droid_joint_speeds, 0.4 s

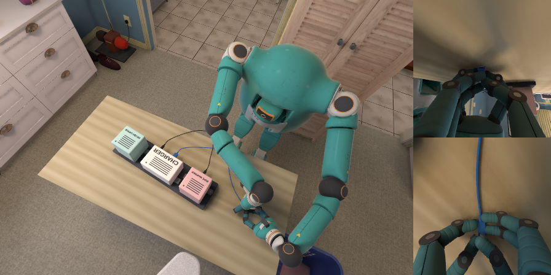R joints 98 10 -65 58 -110 91 97, 528 103 830, 4 -2 -100, -85 52 -5, 7, tips 0 -15 129, 12 7 130, -12 12 131. L joints 76 37 -34 51 -75 102 -6, 542 120 861, -40 -65 -64, 85 -53 0, 0, tips 0 6 145, 12 -2 146, -12 -3 146. Torso joints 431. Base. Camera 779 -17 1752, -44 -18 -88, -50 86 7

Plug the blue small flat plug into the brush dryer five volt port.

[0.00, 0.00, 0.00, 0.01, 0.00, 0.00, 0.01, 1.00, 0.000, 0.003, 0.001, 0.000, 0.000, 0.000, 0.000, 0.000, 0.000, 0.06, 0.12, 0.01, 0.11, 0.01, 0.03, 0.19, 1.00, 0.000, 0.000, 0.000, 0.000, 0.000, 0.000, 0.000, 0.000, 0.000, 0.000, 0.000, 0.000, 0.000]
